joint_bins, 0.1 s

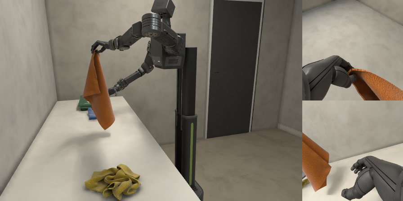R joints -9 55 -22 94 145 -28 -31, 433 -246 1011, 7 91 -40, 100 -8 0, 52, tips 13 7 104, 18 71 105, 3 72 105, -11 72 102, -23 74 92. L joints 116 47 -116 129 7 -51 97, 549 59 1352, 68 -23 -70, -59 39 -71, 0, tips 15 -40 102, 18 -52 106, 5 -47 105, -10 -42 102, -23 -44 92. Torso joints 934. Base. Camera 587 1440 1372, -27 -93 -24, -96 28 -2

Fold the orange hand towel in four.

132 124 127 123 123 122 130 166 128 128 128 128 128 128 128 128 128 128 128 128 128 128 128 128 132 127 127 124 142 126 0 128 128 128 128 128 128 128 128 128 128 128 128 128 128 128 128 128 128 128
